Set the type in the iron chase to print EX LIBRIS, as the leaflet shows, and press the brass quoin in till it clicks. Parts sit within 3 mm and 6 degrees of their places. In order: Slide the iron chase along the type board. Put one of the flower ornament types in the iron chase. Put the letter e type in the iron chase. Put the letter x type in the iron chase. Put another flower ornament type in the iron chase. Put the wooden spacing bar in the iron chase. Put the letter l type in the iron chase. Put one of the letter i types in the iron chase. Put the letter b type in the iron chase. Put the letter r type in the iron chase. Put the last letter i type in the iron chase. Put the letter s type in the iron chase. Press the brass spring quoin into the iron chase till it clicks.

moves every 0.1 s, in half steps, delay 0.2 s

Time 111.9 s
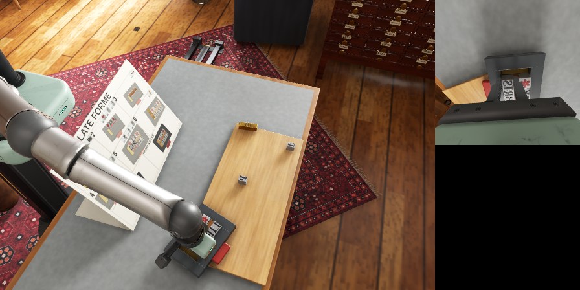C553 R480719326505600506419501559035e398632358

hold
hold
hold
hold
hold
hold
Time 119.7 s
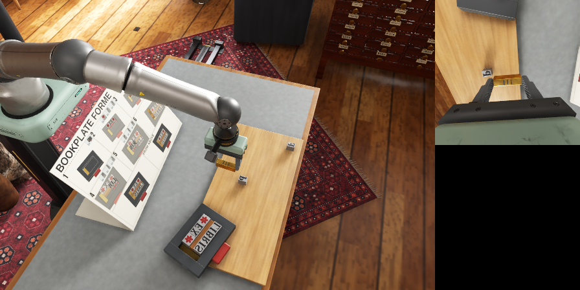C553 R496709380500600500408500540064e412618394

R460498403498512500500
R460498403498512500500
R460498403500512500500
R460498401500512500500
R460498401500512500500
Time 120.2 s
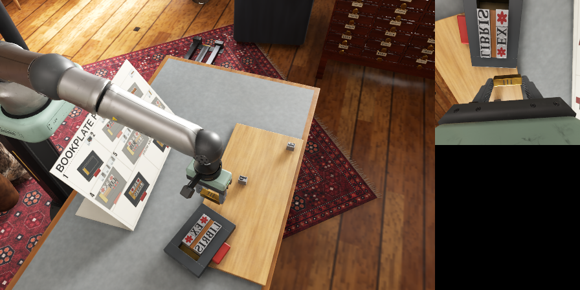C553 R486709356500600500413500549064e405620383

R460500405500510500500
R464502411500508500500
R468508421500508500500
R479516445
R487520470498502500500
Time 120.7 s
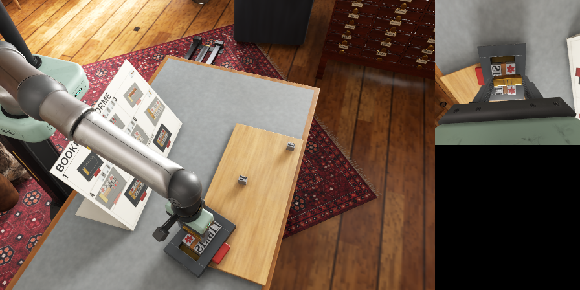C553 R474709328500600501418500558064e400628375

R496512490
R500502496
hold
hold
hold
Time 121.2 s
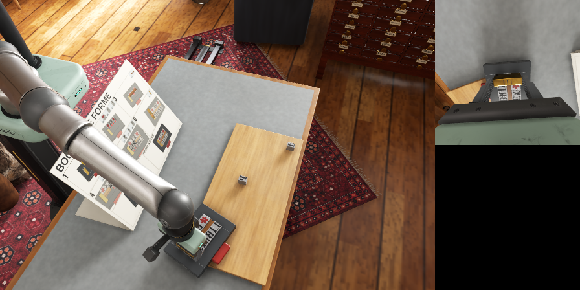C553 R473712324500600500419500559064e400632374

R500508502492500496500
R502516502486500494500
R502510504488500496500
R504504504
R502502504
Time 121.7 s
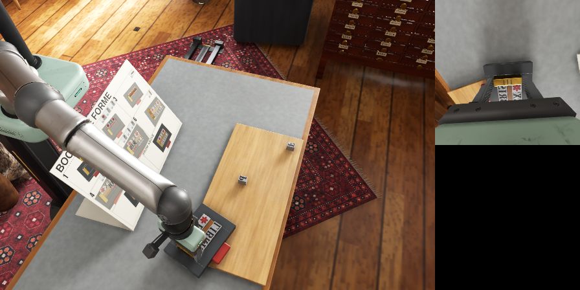C553 R473714324503600493419507558064e399626374

R500504500
R498504502
R496502502
R498502500504500506500
R500504498510500512500
